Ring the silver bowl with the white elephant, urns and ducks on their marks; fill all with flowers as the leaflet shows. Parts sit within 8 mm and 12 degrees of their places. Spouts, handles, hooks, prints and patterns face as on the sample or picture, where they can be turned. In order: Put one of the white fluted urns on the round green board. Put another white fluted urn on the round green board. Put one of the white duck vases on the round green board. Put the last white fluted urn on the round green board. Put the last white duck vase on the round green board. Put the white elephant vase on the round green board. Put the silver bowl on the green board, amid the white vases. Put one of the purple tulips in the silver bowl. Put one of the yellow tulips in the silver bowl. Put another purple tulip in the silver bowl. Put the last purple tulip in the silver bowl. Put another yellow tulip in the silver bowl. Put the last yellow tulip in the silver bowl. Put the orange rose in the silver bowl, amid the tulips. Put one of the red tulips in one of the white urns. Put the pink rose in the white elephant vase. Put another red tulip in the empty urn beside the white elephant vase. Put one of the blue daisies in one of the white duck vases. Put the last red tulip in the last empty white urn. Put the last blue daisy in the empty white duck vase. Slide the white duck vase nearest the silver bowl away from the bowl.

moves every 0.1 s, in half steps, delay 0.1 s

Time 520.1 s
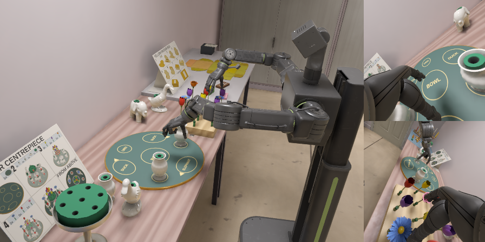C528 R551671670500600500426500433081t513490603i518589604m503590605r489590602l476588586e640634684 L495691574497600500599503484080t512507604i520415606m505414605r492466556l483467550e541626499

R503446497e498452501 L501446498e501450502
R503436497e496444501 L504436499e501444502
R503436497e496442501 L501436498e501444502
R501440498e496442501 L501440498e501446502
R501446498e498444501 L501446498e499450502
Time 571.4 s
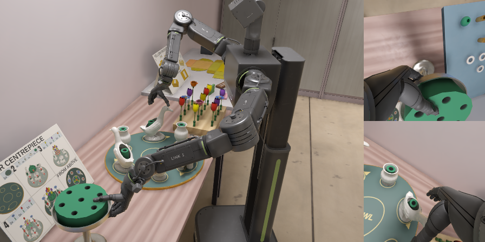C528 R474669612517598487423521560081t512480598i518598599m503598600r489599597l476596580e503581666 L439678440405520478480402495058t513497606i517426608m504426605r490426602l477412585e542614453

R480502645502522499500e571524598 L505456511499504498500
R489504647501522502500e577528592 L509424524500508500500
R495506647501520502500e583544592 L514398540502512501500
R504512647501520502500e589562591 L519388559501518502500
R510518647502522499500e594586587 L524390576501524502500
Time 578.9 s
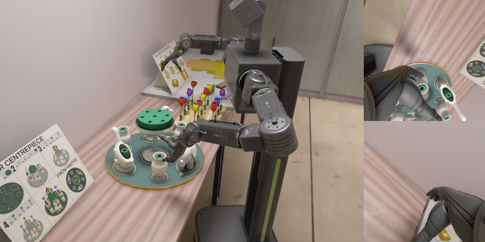C528 R487660709510599496408511537081t512480598i518598599m503598600r489599597l476596580e580619705 L484670510421522557483402513081t513512603i517409604m504408605r489408602l477410584e569614448

L512536363500452500500
L511546367500452500500
L508552372500454500500
L508552391498460501500
L506546415498468501500
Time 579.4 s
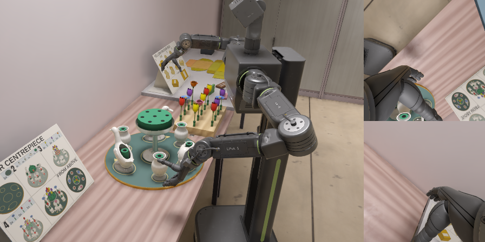C528 R487660709510599496408511537081t512480598i518598599m503598600r489599597l476596580e580619705 L485678482406521528480402506081t513512603i517409604m504408605r489408602l477410584e583614449

L506530448500480500500
L505516474
hold
hold
hold
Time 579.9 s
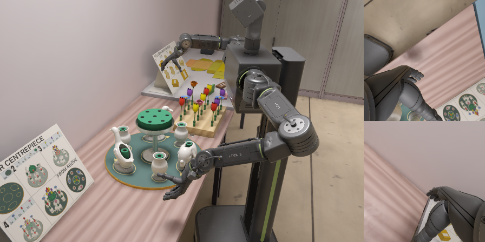C528 R487660709510599497408511537081t512480598i518598599m503598600r489599597l476596580e580618705 L485683473404521517479402504081t513512603i517409604m504408605r489408602l477410584e584614450

hold
hold
L501498502
R502500501
hold
hold
L500500500
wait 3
B499503494
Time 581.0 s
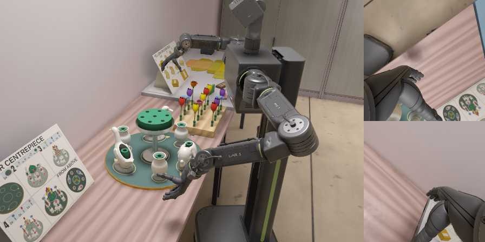C528 R487660709510599497408511537081t512480598i518598599m503598600r489599597l476596580e580619705 L485683473404521517479402504081t513512603i517409604m504408605r489408602l477410584e584615450

B498509484
R501498498 B497516472
L505500494500498500500 B496522461
B495528451
B494532442
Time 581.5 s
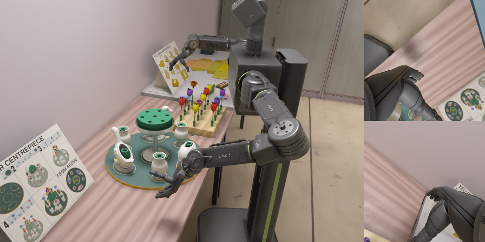C528 R502661710510599495412511545081t512480598i518598599m503598600r489599597l476596580e591618699 L477683476406522526479402506081t513512603i517409604m504408605r489408602l477410584e575615444

B493536434
L500500500 B493540428
B493542424
B493543422
B493544422
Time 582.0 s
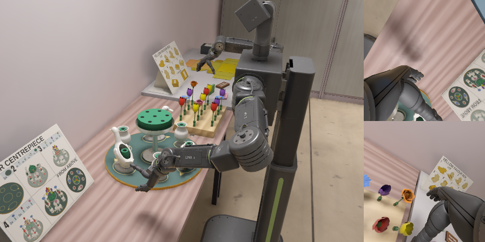C528 R542661706508599493426511567081t512480598i518598599m503598600r489599597l476596580e624618674 L458683486416522549482402511081t513512603i517409604m504408605r489408602l477410584e545615430

B493544423
B494541426
B494538431
B494535437
B494531445
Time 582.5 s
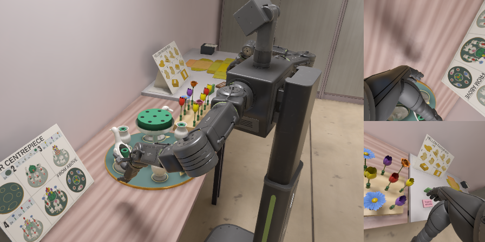C528 R582660690506599491447510584081t512480598i518598599m503598600r489599597l476596580e652618636 L440683502432522570485402516081t513512603i517409604m504408605r489408602l477410584e509615425

B495525454
B496519465
B498513476
B499507488
hold
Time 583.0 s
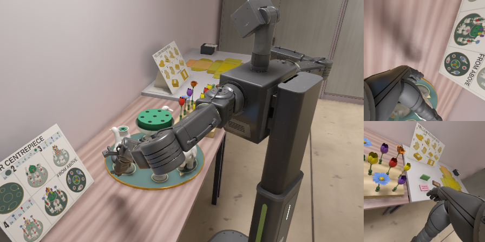C528 R599660678505599491460510591081t512480598i518598599m503598600r489599597l476596580e663618612 L433683511443521579488402518081t513512603i517409604m504408605r489408602l477410584e488615426

hold
hold
hold
hold
hold
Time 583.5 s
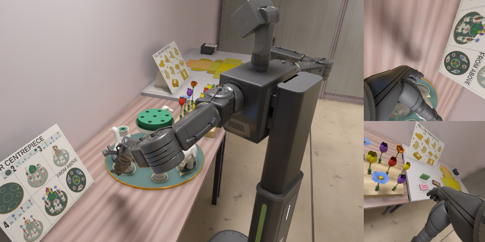C528 R600661679505599490460511591081t512480598i518598599m503598600r489599597l476596580e663618611 L433683512443522579488402518081t513512603i517409604m504408605r489408602l477410584e487615426

hold
Rt500502501i501498502m501499501r500490503l500498501
Rt500505503i502494504m501496503r500466501l501480509
Rt500508505i502492505m502493505r501442481l504450502
Rt500507504m502493505r502448461l505442479
Rm501495503r500472463l504462464
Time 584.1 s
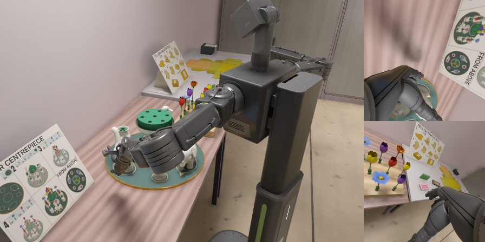C528 R600661679505599490460511591081t512484601i520593602m504595603r491562596l478571589e663618611 L433683512443522579488402518081t513512603i517409604m504408605r489408602l477410584e487615426

Rr500493478
Rm500499500r500499491
Rt500503501i500499501m500499500r501500496l501500494
R490496495500494500500t500511501i500494501m500493499 L499490490500496500500
R473490487501486502500t500516501i500489501m500488500r501500499 L495478476500492500500
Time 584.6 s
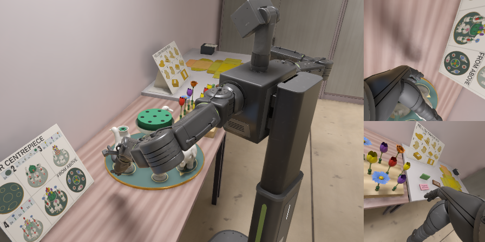C528 R600661679505599490460511591081t512490603i520589604m505590606r491534557l482533552e663618611 L433683512443522579488402518081t513512603i517409604m504408605r489408602l477410584e487615426

R448484473502476501500i500486501m500488500 L488462453500484500500e537484477
R424482462503466503500t500504500i500488500m500488500 L479450429500476500500
R405484455505458503500t500504500i500496500m500495500e481494528 L473446408500468500500
R395492449506454505500i500497500m500495500 L467450395500466500500
R393502448506452505500t501508500m500499500r500500499 L465462389501464502500
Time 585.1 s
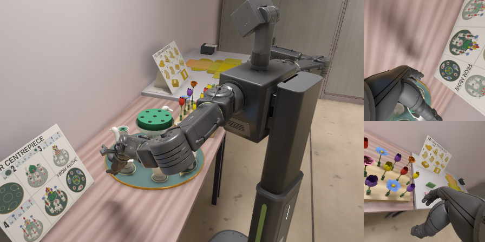C528 R589658674505600493444509583055t512505604i520572605m505573605r492534556l482533550e661617615 L430676502434522572485402516081t513512603i517409604m504408605r489408602l477410584e495612421

R393512448504454505500t501518498i500493500m500493499r500500498l500500498 L464476385501464502500
R395524449504452505500t500504500i500498500m500497500r500500499l500499500 L468492397501468502500
R395534449502452508500t500494500i500501500m500500501r500500501l500500501 L472502412500474500500e530496489
R403546453502452508500m500502501l500500501 L481506441500482500500
R412558457502454508500t500494500 L490504465
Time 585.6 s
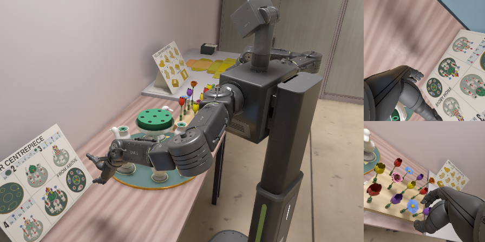C528 R567661664504600498420504560043t513514604i520569606m505569605r492534555l482532550e654614623 L422671480419521555483402513081t513512603i517409604m504408605r489408602l477410584e506609417

R434562467502458506500
R456562478502464506500
R477548486501476504500
R490528495501486504500
hold
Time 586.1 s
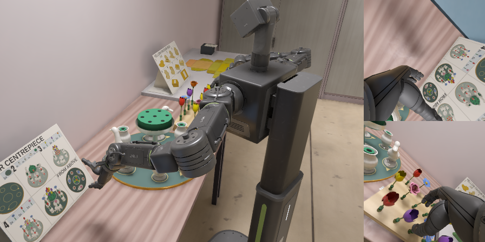C528 R553673658501600500406501535050t513508604i520571606m505570606r492534556l482533550e645613631 L421672475417522551482402512081t513512603i517409604m504408605r489408602l477410584e507609416

hold
hold
R501502498t500502500m500499499
R501522496t500506500i500496499m500494499
R500544492i500496500
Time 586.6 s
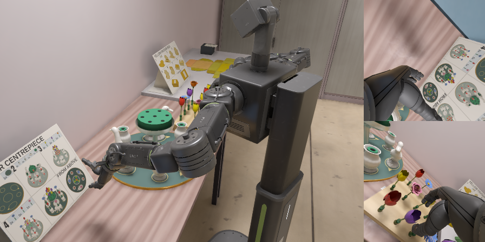C528 R553674657500600500405500533048t513509604i520571606m505569605r492534556l482533550e645613631 L421672475417522551482402512081t513512603i517409604m504408605r489408602l477410584e507609416

R498554492t500505500i500495500m500495500
R498550494t500504500i500495500m500495500
R501532498t500504500i500495500m500496500
R501516498i500495500m500496500
Rt500504500i500495500m500496500
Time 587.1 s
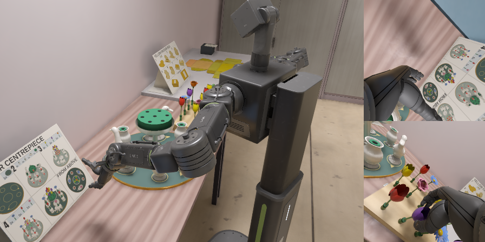C528 R552683657500600500405500533033t513516604i520563605m505561605r492534556l482533550e642613633 L421672476417522551482402512081t513512603i517409604m504408605r489408602l477410584e507609416

Rt500504500i500495500m500496500
Rt500504500i500495500m500495500
Rt500499500i500495500m500501500
R502500499i500495500
R502500501499500498500i500495500
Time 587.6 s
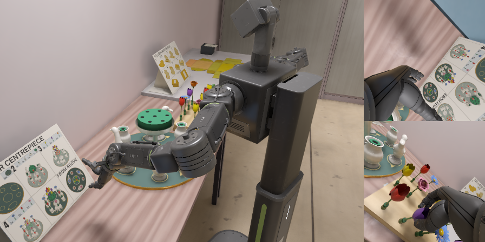C528 R552684656500600500405500533026t513518605i520555605m505559605r492534556l482533550e642613633 L421672475417522551482402512081t513512603i517409604m504408605r489408602l477410584e507609416

R502490501i500495500
R502470501t500505499i500499499m500498499r500500499
R502438499t500507499r500500498l500500498
R499406498t500508499i500499499m500497500r500500497
R499382496t501505499
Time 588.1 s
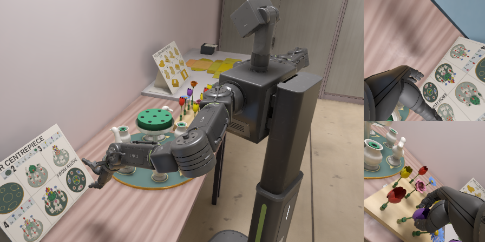C528 R552678657501600500406501533024t513519604i520554605m505558605r492534554l482533549e643613632 L421672476417522551482402512081t513512603i517409604m504408605r489408602l477410584e507609416

R496368495i499496500m500498500r500500498l501501498
R490364488i499496499
R482364482500500500500i499496499m500497499r500501498
R469370472t500505500i499496499l500500499
R455378459t500506499m500497499l500500499
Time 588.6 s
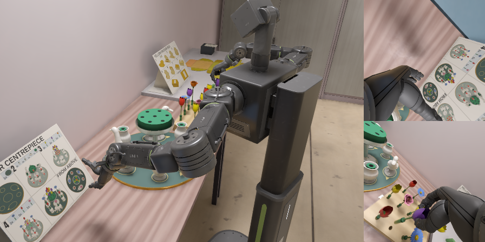C528 R550651655500600500406500533023t513519604i520552605m505557605r492534551l483534547e645611631 L421672475417521551482402512081t513512603i517409604m504408605r489408602l477410584e507609416

R442390444t500507499r499501498l500500498e446460530
R428402434t501507499i500495499e431446535
R420416426m500497499e421442536
R414428421e410438533
R411438416
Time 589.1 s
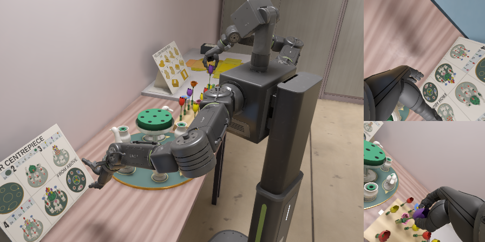C528 R536630643501600500406501533021t513521604i520551606m505556605r491535549l482534545e634603637 L421672475417522551482402512081t513512603i517409604m504408605r489408602l477410584e507609416

R408446413 L502500499
R405450411
R403456410e383436505
R402462408t501507499i499495499m500497500r500500499l500501500e378438496
R401466406499500502500e379438486
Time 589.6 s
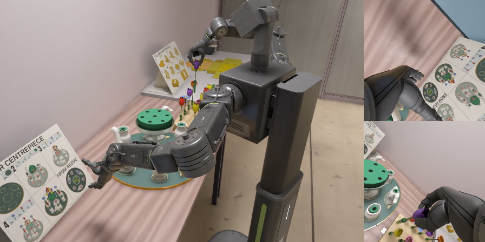C528 R516620626501600500406501533020t513521604i520551605m505555604r491535549l482534545e612590642 L421672476417522551482402512081t513512603i517409604m504408605r489408602l477410584e507609416

R401472406e381430472
R401478406e382432462
R401482406e380442454
R400488407e378458448
R400494407e379470444
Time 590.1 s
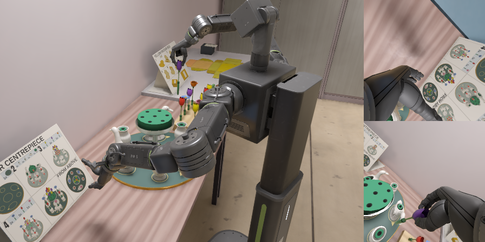C528 R495615606501600500406501533019t513521605i520550606m505555605r491535549l482535544e587576636 L421672475417522551482402512081t513512603i517409604m504408605r489408602l477410584e507609416

R400500407e381480437
R400508408e385490434
R402518408e387500429
R403530410e391510426
R408542413e396520424
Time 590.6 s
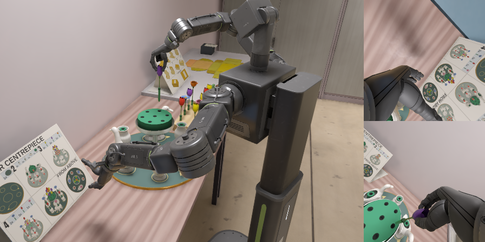C528 R474616587501600500406501533018t513522605i520550606m505555605r491535549l482535544e562572623 L421672475417522551482402512081t513512603i517409604m504408605r489408602l477410584e507609416

R417548424e411526430
R434548438e428528440
R454536457e450524456
R477522478e472516475
Re486508489
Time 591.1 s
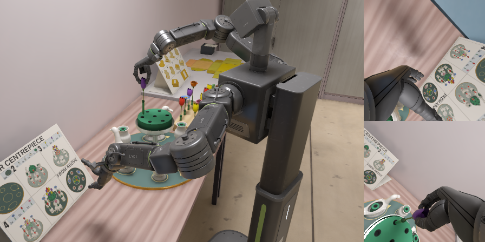C528 R459625573501600500406501533018t513522605i520550606m505555605r491535549l482535544e545576610 L421672475417522551482402512081t513512603i517409604m504408605r489408602l477410584e507609416

Rt501504499i499497499
Rr500500501l501499501
Rm500499499
Rt501505499r500500501
hold
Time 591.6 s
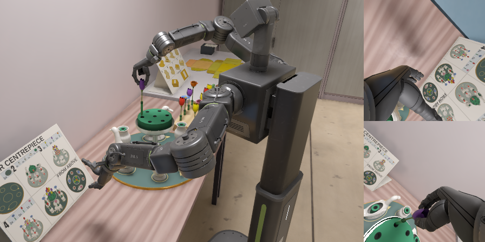C528 R458626573500600500406500533019t513521605i520551606m505555605r491535550l482534545e543577609 L421672475417522551482402512081t513512603i517409604m504408605r489408602l477410584e507609416

hold
R505498503
hold
R505498503
hold
hold
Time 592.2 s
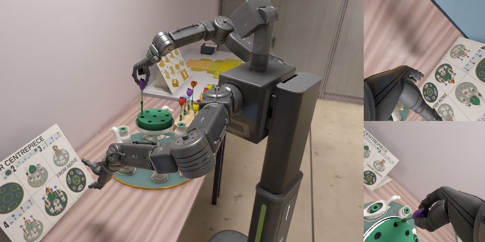C528 R458626573500600500406500533019t513521605i520551606m505555605r491535550l482534545e543577609 L421672475417522551482402512081t513512603i517409604m504408605r489408602l477410584e507609416

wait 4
R500502500499500498500
R498506501501500496500
R498512501
R500516500
R502518499t499505499r500500501
R504516499
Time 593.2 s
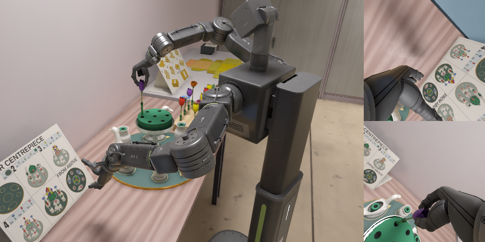C528 R458627573502600500406502533019t514521605i520551606m505555605r491535550l482534545e542578609 L421672475417522551482402512081t513512603i517409604m504408605r489408602l477410584e507609416

R504512501
hold
hold
hold
hold
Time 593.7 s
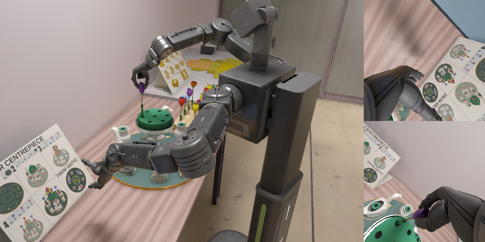C528 R458630573502600500406502533019t512521604i520551606m506555605r492535551l482534546e542579609 L421672475417522551482402512081t513512603i517409604m504408605r489408602l477410584e507609416

R502508501
R502516501
R504526499t502505499
R504528499
R504530499
R502528499
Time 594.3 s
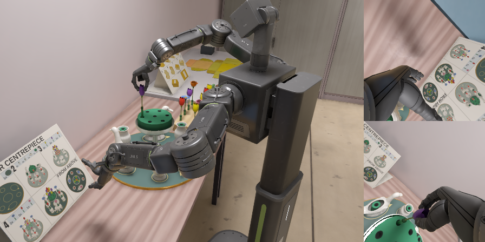C528 R458633573502600500406502533019t513521604i520551606m505555605r492535551l482534546e541580609 L421672475417522551482402512081t513512603i517409604m504408605r489408602l477410584e507609416

R504526501e496508499
R504522501e498504499
hold
hold
Rt500506499m499498500r500500499
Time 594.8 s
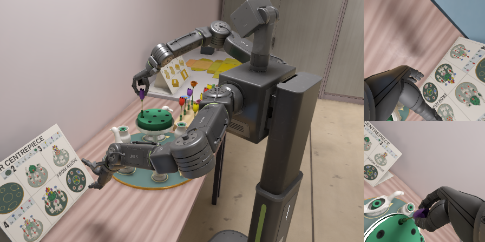C528 R458638573502600500406502533019t513521604i520550606m505555604r492535551l482534546e541582609 L421672475417522551482402512081t513512603i517409604m504408605r489408602l477410584e507609416

Ri500496499
Rt500507499
Rr500500499l500501499
Rt500503500i500499500m500499500
R502502501t500501500i499500500m501500500r500500501l500500501
R501500502t500499500i500501500m500501500r500500501l500499501
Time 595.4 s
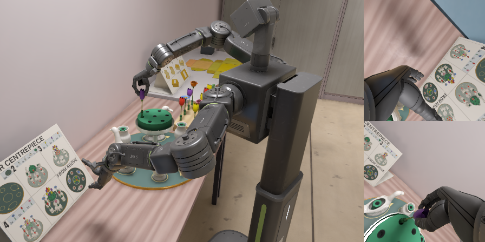C528 R458638573502600500406502533019t513521605i520550606m505554604r492535550l482534545e541582609 L421672475417522551482402512081t513512603i517409604m504408605r489408602l477410584e507609416

Rt500499500i500502500m500502500
R502490501t500498500i500503500m500503500
R504470501t500498500i500503500m500504500
R507442504499498502500t500492500i500512500m500509501r500500501l500500501
R514414511t500488500i500517500m500514501r500499503
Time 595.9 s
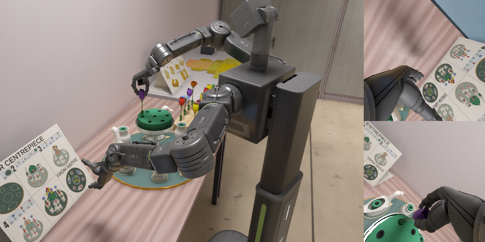C528 R457637573502600501406502533025t513518605i520553606m505557604r492535550l482533546e541581609 L421672475417522551482402512081t513512603i517409604m504408605r489408602l477410584e507609416

R532408530501494502500t500491500m500511501r500498503l500500502
R556422555500488500500t500496500m500506500r500499503l500500502e562466548
R577452577500484500500
R592484592500482500500l500500501
R600510598500482500500r500500501l501499502
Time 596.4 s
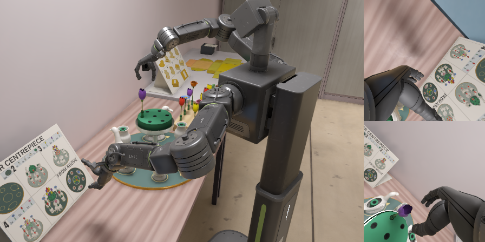C528 R464622580501600500404501528050t512508605i520570606m505570605r492533554l482533548e551575617 L421672475417521551482402512081t513512603i517409604m504408605r489408602l477410584e507609416

R600526600500482500500e610528591
R600540598500480500500e614536581
R597550597500480500500e615544572
R596558593500480500500e615552564
R594564591500482500500e612558555
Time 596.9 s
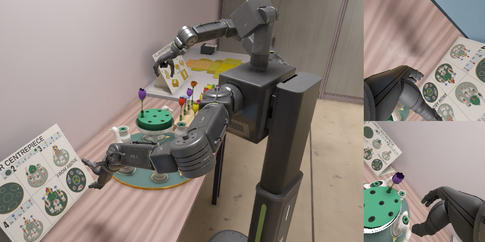C528 R484627601500600500401500515050t512508605i520570606m505571605r492533555l482532550e573581635 L421672475417522551482402512081t513512603i517409604m504408605r489408602l477410584e507609416

R591570590499482498500e609560543
R588576587499482498500e606562534
R585582583500482500500e603564524
R582586580500482500500e596560515
R579590579500482500500
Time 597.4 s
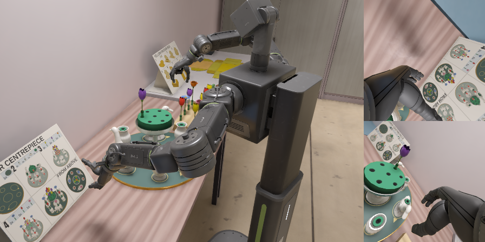C528 R502641619500600500400500502050t512508605i520570606m505571605r492533555l482532550e596593644 L421672475417522551482402512081t513512603i517409604m504408605r489408602l477410584e507609416

R578594575500482500500
R573600570500482500500
R567606564500482500500
R555604553500482500500
R540594538502484499500
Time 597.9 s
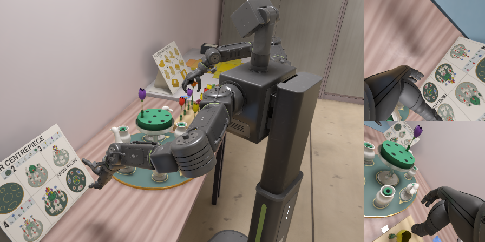C528 R517661634500600499401500488050t512508605i520570606m505571605r492533555l482532550e613605644 L421672475417522551482402512081t513512603i517409604m504408605r489408602l477410584e507609416

R526570524
R514540513502494499500
hold
hold
R502500499
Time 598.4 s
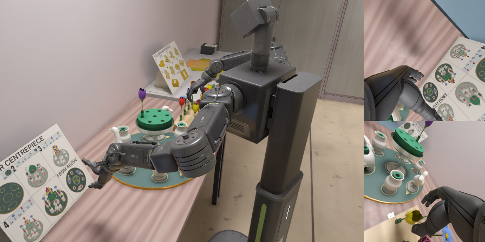C528 R522674639500600500402500481050t512508605i520570606m505571605r492533555l482532550e616611644 L421672476417522551482402512081t513512603i517409604m504408605r489408602l477410584e507609416

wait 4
R499498498
hold
hold
R502500499
hold
hold
R506522498t500504500i500496500m500495500
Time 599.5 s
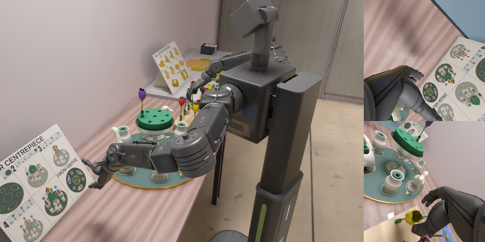C528 R522675639500600500402500481050t512508605i520570606m505571605r492533555l482532550e616611644 L421672475417522551482402512081t513512603i517409604m504408605r489408602l477410584e507609416

R507542496499500502500e494508502
R507552496t500504500i500496500m500495500
R504548499t500504500i500495500m500495500
R504532499t500504500i500495500m500495500
Rt500504500i500494500m500495500
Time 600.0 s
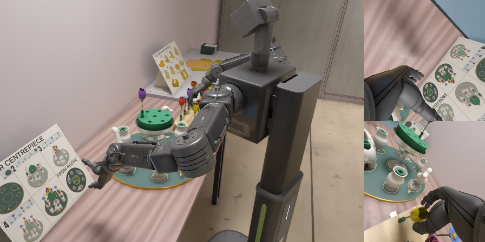C528 R522682639499600499402499481040t513512605i520565606m505564605r492533555l482532550e615612644 L421672475417522551482402512081t513512603i517409604m504408605r489408602l477410584e507609416

Rt500505500i500494500m500495500
Rt500505500i500494500m500495500
Rt500505500i500494500m500495500
Rt500501500i500498500
Rt500506499i500497499m500498499l500500499
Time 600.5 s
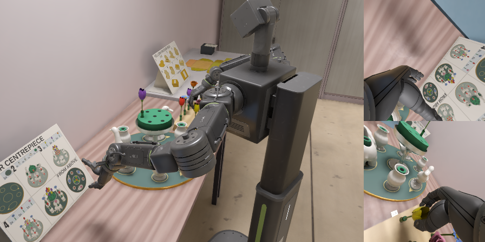C528 R522684639499600499402499481027t513517605i520557606m505557606r492533555l482532550e614613644 L421672475417522551482402512081t513512603i517409604m504408605r489408602l477410584e507609416

Rt501509498i499496499m500498499r500500498l500500498
R502488499
R500468500501500498500t501509498i499495499m500496499r500500497l501500498
R500438500m500495498l501500498
R500406500t500508499i500494499r500500498
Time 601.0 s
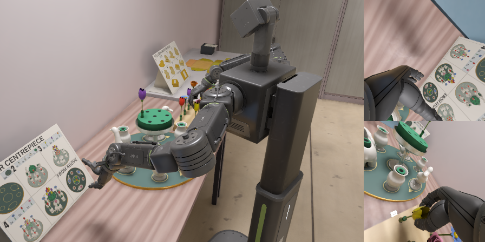C528 R522681639500600500402500481025t513519604i520556606m505557606r492533553l483532548e615613644 L421672476417522551482402512081t513512603i517409604m504408605r489408602l477410584e507609416

R499382496r500500498l500500498
R495368491e513460496
R490366480e501456498
R480368468e489452499
R470374455e471450500
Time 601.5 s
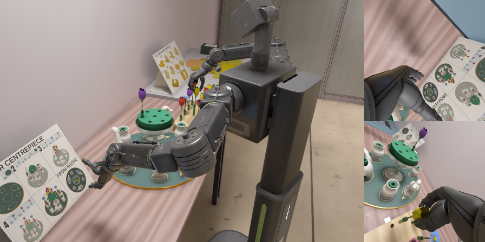C528 R521657637500600500402500481023t513520605i520555606m505556605r492533551l482533545e617606643 L421672475417521551482402512081t513512603i517409604m504408605r489408602l477410584e507609416

R459384439m500497499r500501499l500501499
R449396425
R442408415
R437418406
R433428401t501507498r499501499l500501500e411440489
